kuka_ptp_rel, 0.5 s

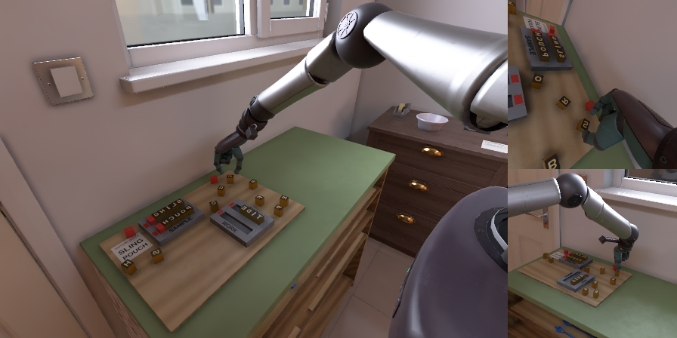R joints 28 83 24 46 16 41 -83, 726 -116 916, -1 -1 -100, 72 69 -1, 19, tips 14 23 124, 15 72 125, 7 43 74, -10 41 66, -21 40 59. Torso joints 860. Base. Camera 140 307 1361, 63 -57 -52, -68 -73 -2

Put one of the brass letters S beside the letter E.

PTP_REL {A1 -0.15, A2 2.75, A3 0.22, A4 -2.11, A5 -0.11, A6 -0.30, A7 -0.99}
GRIP(10.7)
SET_thumb({thumb_x 0.5, thumb_y 6.0, thumb_z 0.0})
SET_index({index_x 0.0, index_y -7.0, index_z 0.1})
